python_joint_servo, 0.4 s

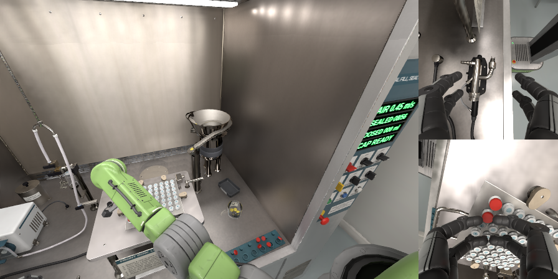R joints -32 42 43 19 36 -132 49, 606 70 246, 10 -18 -98, 88 48 0, 14, tips 18 -15 131, 18 15 130, -18 8 128, -18 -8 128. L joints 41 12 69 11 80 -144 20, 466 412 155, -1 -50 -87, -100 1 0, 94, tips 19 55 146, 18 -55 147, -18 -55 146, -18 55 146. Torso joints 752. Base. Head -21 31. Camera 119 -29 842, 80 -31 -52, -36 -93 0
right.servo_j([-0.557, 0.729, 0.754, 0.338, 0.632, -2.304, 0.853])
right.gripper.move(0.014)
right.move_thumb(0.018, -0.015, 0.131)
right.move_index(0.018, 0.015, 0.130)
right.move_middle(-0.018, 0.008, 0.128)
right.move_ring(-0.018, -0.008, 0.128)
left.servo_j([0.722, 0.207, 1.206, 0.184, 1.404, -2.512, 0.347])
left.gripper.move(0.094)
left.move_thumb(0.019, 0.055, 0.146)
left.move_index(0.018, -0.055, 0.147)
left.move_middle(-0.018, -0.055, 0.146)
left.move_ring(-0.018, 0.055, 0.146)
torso.move(0.752)
base.move(0.000, 0.000, 0.000)
head.move(-0.367, 0.540)

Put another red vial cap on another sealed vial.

right.servo_j([-0.559, 0.731, 0.759, 0.341, 0.641, -2.322, 0.863])
right.gripper.move(0.000)
right.move_thumb(0.018, -0.012, 0.129)
right.move_index(0.018, 0.009, 0.128)
left.servo_j([0.722, 0.206, 1.212, 0.181, 1.407, -2.516, 0.350])
left.move_middle(-0.018, -0.056, 0.147)
torso.move(0.751)
head.move(-0.365, 0.541)
